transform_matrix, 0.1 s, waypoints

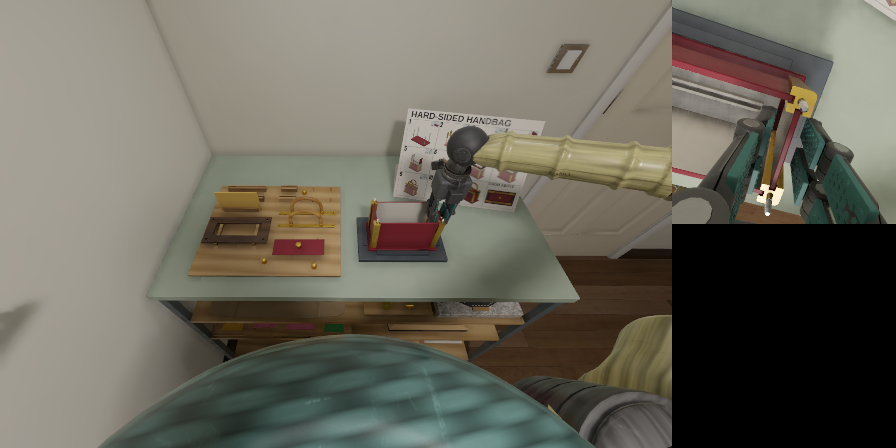R 589 -394 127, 0 0 -100, -17 -99 0, 26. Base. Head -10 51. Camera 125 -14 727, 62 -11 -78, -17 -99 0
matrix: 0.986 -0.166 -0.002 0.589 -0.166 -0.986 0.002 -0.394 -0.002 -0.001 -1.000 0.127; gripper: 0.026
base: 0.000 0.000 0.000
head: -0.173 0.889

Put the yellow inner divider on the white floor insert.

matrix: 0.985 -0.173 0.003 0.590 -0.173 -0.985 -0.006 -0.393 0.004 0.005 -1.000 0.149
head: -0.168 0.888
